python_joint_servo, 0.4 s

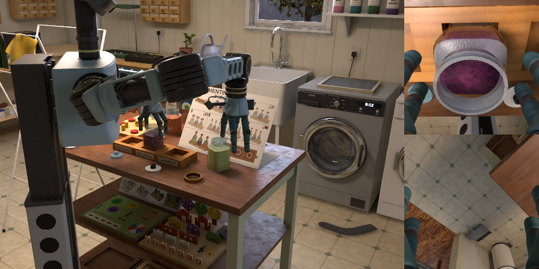R joints 117 44 -110 106 -72 85 147, 453 -167 266, 0 0 -100, 0 100 0, 112, tips 19 -66 131, 19 66 131, -19 66 131, -19 -66 131. L joints 104 119 -118 137 -107 84 -26, 260 409 116, 0 0 -100, 69 -73 0, 96, tips 19 56 131, 19 -56 131, -19 -56 132, -19 55 131. Torso joints 749. Base. Camera 142 -1225 678, 19 92 -34, 98 -20 1
right.servo_j([2.045, 0.775, -1.918, 1.850, -1.251, 1.479, 2.572])
right.gripper.move(0.112)
right.move_thumb(0.019, -0.066, 0.131)
right.move_index(0.019, 0.066, 0.131)
right.move_middle(-0.019, 0.066, 0.131)
right.move_ring(-0.019, -0.066, 0.131)
left.servo_j([1.809, 2.072, -2.064, 2.389, -1.860, 1.462, -0.452])
left.gripper.move(0.096)
left.move_thumb(0.019, 0.056, 0.131)
left.move_index(0.019, -0.056, 0.131)
left.move_middle(-0.019, -0.056, 0.132)
left.move_ring(-0.019, 0.055, 0.131)
torso.move(0.749)
base.move(0.000, 0.000, 0.000)

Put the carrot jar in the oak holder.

right.servo_j([2.044, 0.774, -1.919, 1.848, -1.252, 1.478, 2.571])
left.servo_j([1.899, 2.078, -1.906, 2.362, -1.710, 1.654, -0.499])
left.gripper.move(0.097)
left.move_thumb(0.019, 0.057, 0.132)
left.move_index(0.019, -0.057, 0.131)
left.move_middle(-0.019, -0.057, 0.132)
left.move_ring(-0.019, 0.056, 0.131)
